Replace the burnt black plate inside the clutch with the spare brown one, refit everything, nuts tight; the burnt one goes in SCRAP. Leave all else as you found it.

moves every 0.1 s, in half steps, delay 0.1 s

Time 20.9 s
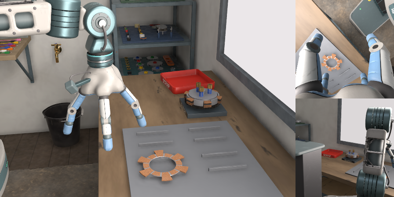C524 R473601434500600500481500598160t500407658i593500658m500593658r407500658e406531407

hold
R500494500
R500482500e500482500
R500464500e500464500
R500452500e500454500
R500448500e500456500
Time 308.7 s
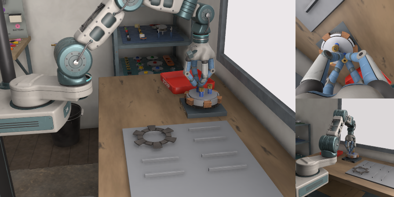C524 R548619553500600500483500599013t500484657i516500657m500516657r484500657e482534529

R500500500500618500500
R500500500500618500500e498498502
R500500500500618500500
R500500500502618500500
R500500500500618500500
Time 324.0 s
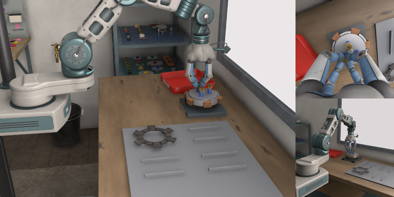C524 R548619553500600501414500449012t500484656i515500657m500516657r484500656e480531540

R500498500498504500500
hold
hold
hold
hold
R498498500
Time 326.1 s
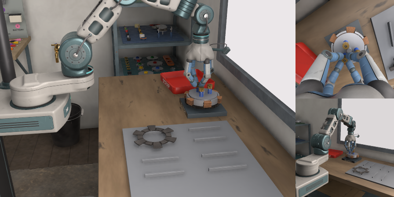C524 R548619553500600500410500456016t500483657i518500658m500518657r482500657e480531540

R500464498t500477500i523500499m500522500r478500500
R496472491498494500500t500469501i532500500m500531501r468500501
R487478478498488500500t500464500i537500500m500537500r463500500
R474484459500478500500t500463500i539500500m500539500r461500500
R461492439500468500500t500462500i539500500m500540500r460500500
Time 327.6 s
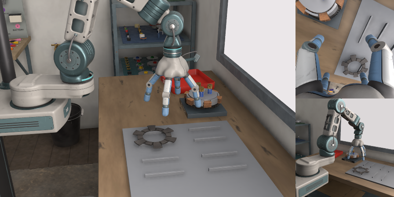C524 R518620508500600500475501403160t500411657i590500657m500589658r410500658e457516514

R449540421498456500500
R456536434500464500500
R468528452500474500500
R481520470498484500500
R493512487
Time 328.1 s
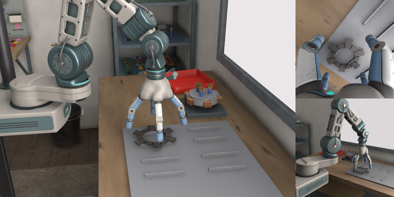C524 R505630489501600501511500401160t500411657i590500657m500589658r410500658e454516503

hold
R500500500500500500500
hold
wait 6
R500502500
hold
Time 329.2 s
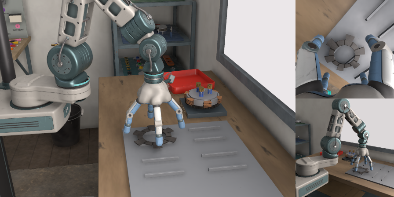C524 R504631487501600500514500401160t500411657i590500657m500589658r410500658e454516502

hold
hold
R500510500t500501500i499500500m500499500r501500500
R500520500500500502500
R498526500
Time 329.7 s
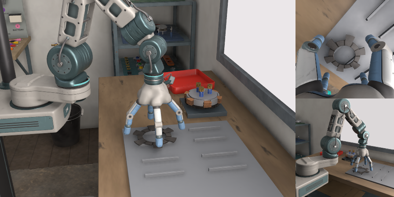C524 R504633487500600500514500401158t500411657i589500658m500589658r411500658e455516502

R498526500
R498522500
R500516502
hold
R500502500
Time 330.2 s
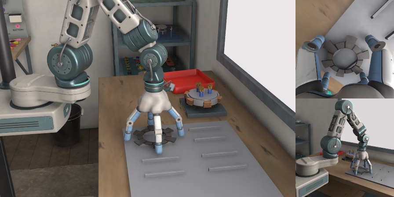C524 R504639487499600500514500401157t500412657i588500658m500588658r412500658e460518501

hold
hold
Rt500512500i488500500m500489500r512500500
R502500500
Rt500511500i489500500m500489500r511500500
Rt500502501i495500502m500493502r505500502
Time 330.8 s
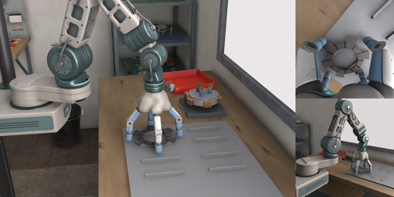C524 R504639487500600500514500401143t500420658i580500658m500582658r420500658e460518500

Rt500513503i480500503m500475504r520500503
Rt500526503i463500501m500457502r537500501
Rt500530501i462500498m500455500r538500498
Rt500535500i470500496m500450497r529500496
Rt500534499i472500496m500450496
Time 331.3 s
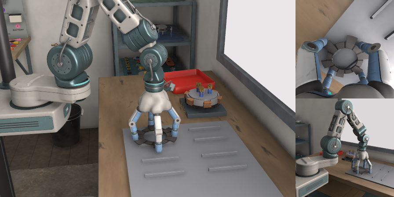C524 R504639487500600500514500401139t500421658i563500661m500580658r439500661e460518501

Rt500532500
Ri471500496m500452497
hold
R500496500
R500484500i472500496r525500496
R500470500
R500458500
R501448506t500530500i474500497m500454498r523500497
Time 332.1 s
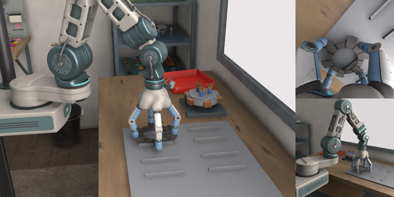C524 R504635487500600500514500401139t500422657i563500660m500579658r439500660e457517501

R504442518500496500500t500529501i477500498m500457499r520500498
R511440541500492500500t500527501i480500498m500459499r518500498
R521442567500486500500t500525502i483500499m500462500r515500499
R529444592500480500500t500523501i485500499m500465500r512500499
R533448607500478502500t500522502i487500500m500466501r511500500e494498536
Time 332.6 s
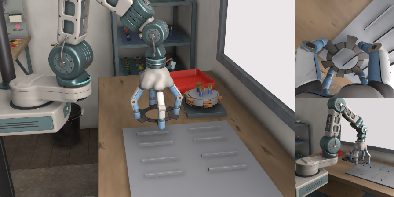C524 R507620495500600500520500402139t500422657i563500660m500580658r439500660e448515508

R535454615500476502500i488499500m500467501r510500500e506500536
R535462617500474500500t500521502i489499500m500469502r509499500
R535472619500474500500t500522502i487499499m500466501r511499499
R535480619502474500500t500524501i484499499m500462500r514499499
R535486619502476500500m500461500
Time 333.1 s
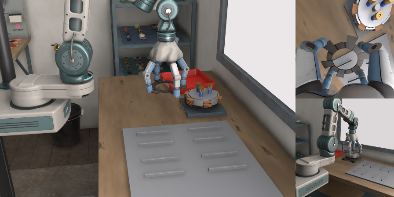C524 R516609525500600499542499409139t500421657i564500660m500580658r438500660e450515519

R535492619500476500500i485499500m500465501r513499500
R535498619500474500500t500521502i489499500m500468501r509499500
R535502617502474500500t500519502i492499500m500472502r505499500
R535506617502476500500t500518502i493499500m500473502
R535510617502476500500t500519502i491499500m500471502r506499500
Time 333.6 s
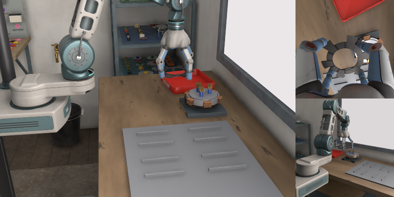C524 R525607557499600500562500421139t500421657i564500660m500580658r438500660e461519534

R535518619502474498500t500521502i489499499m500468501r509499499
R535526617502474498500i488499500m500466501r510499500
R535534619502476498500t500522502m500468501
R535542617500476498500t500520502i491499500m500470502r507499500
R534546611500476498500t500518502i493499500m500473502r505499500
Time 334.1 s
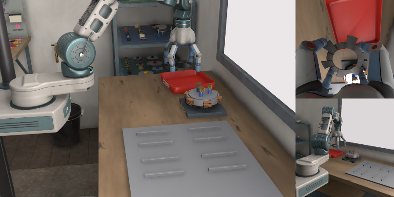C524 R535613589499600500578500437139t500421657i564500660m500580658r438500660e474531554

R531548600502478500500i493499500r505499500
R526546576502484500500i493499500r505499500
R519540549502490498500t500519502i492499500m500472502r506499500
R510526526i492499500m500471502r507499500
hold
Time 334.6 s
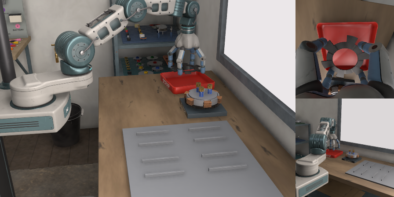C524 R541625612499600499588501452140t500421657i564500660m500580658r438500660e483552572

hold
R502498498
hold
R502506500
R502516500
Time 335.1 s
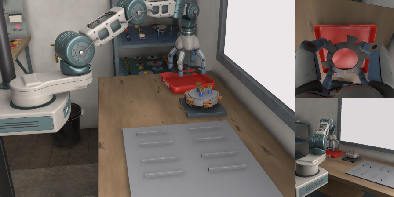C524 R542626614500600500588500452140t500421657i564500660m500580658r438500660e483553572

R502526500
R500532500
R500534500
R500534500
R502530500
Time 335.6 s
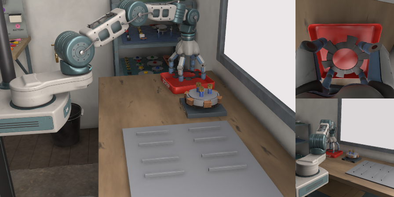C524 R542633614500600500588500452140t500421657i564500660m500580658r438500660e484556573

R502528500
R500522500
R500516500
R500508500
hold
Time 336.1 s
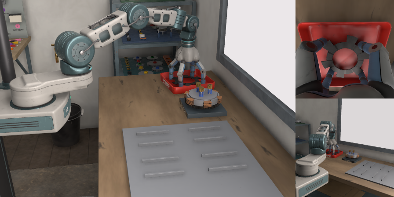C524 R542640614500600500588500452140t500421657i564500660m500580658r438500660e485558573

hold
Rt500515502i494499500m500478502r505499500
Rt500505501i498500500m500493501r502500500
Rt500499500i501500500m500501500r499500500
Rt500497500i503500500m500503500r497500500
Rt500495500i505500500m500505500r495500500
Rt500487500i522500499m500512500r476500499
Rt500492500m500509500
Rt500497500i517500498m500503500r482500498
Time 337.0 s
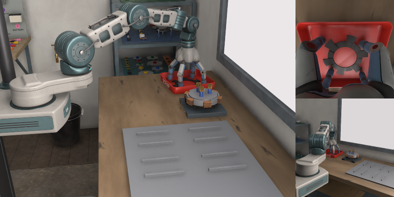C524 R542640614500600500588500452155t500413657i572500660m500587658r430500660e485559573

Rm500498500r492500498
R500496500
R500492500i502500499r498500499
R500482500
R500472498
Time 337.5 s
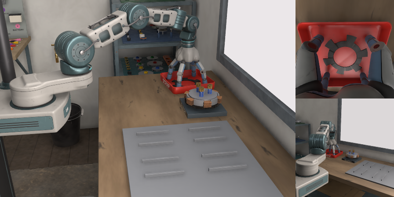C524 R542639614500600500588500452160t500410657i589500658m500590658r412500658e485558573

R500458500
R498448498
R493440495
R485434489
R471430480
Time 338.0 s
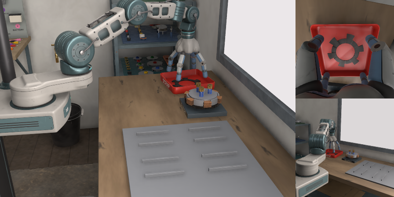C524 R542628613500600500588500452160t500410657i589500658m500590658r411500658e483553572

R456428471
R444428463
R439432458
R442438460
R449444466
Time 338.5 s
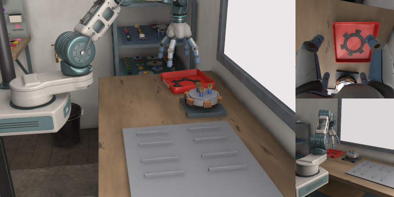C524 R530609606501600500588500452160t500410657i589500657m500590658r411500658e472533563

R464454475e474470467
R478466485
R490482492
hold
hold
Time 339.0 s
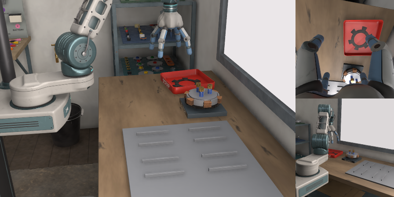C524 R522598600500600500588500452160t500410657i589500657m500590658r411500658e465525555

hold
hold
hold
hold
hold
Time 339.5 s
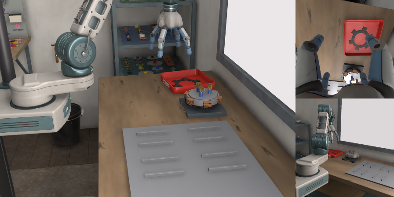C524 R521599600500600500588500452160t500410657i589500657m500590658r411500658e465525556

hold
hold
hold
hold
hold
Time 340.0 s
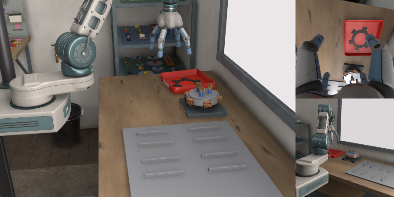C524 R521599600500600500588500452160t500410657i589500657m500590658r411500658e465525556

done
